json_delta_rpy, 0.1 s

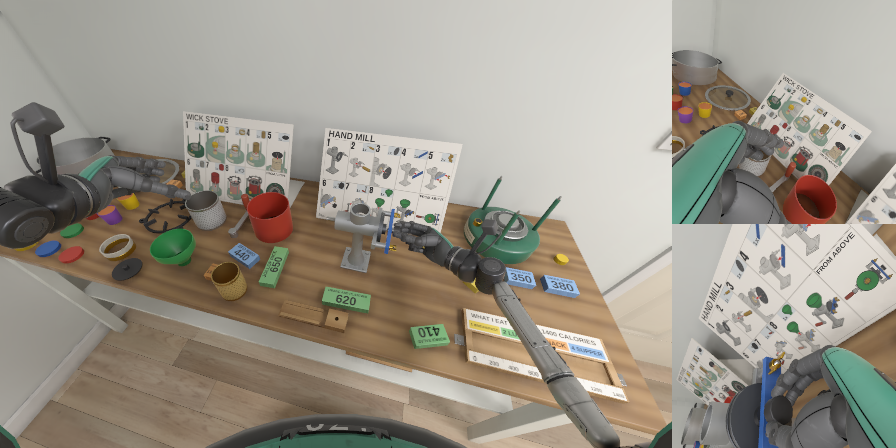R 530 -161 159, 26 97 1, 89 -24 -38, 20, tips 15 29 124, 24 64 125, 7 64 125, -9 40 60, -21 39 54. L 468 301 367, 58 -58 -57, -71 -70 -1, 96, tips 15 12 123, 21 -106 124, 4 -106 125, -13 -107 122, -28 -104 102. Base. Head 0 46. Camera 81 0 649, 70 0 -72, 0 -100 0

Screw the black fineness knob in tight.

{"right": {"position": {"x": -0.1, "y": 0.3, "z": -0.3}, "rotation": {"roll": 1.0, "pitch": 4.0, "yaw": 0.0}, "grip": 0.06}}
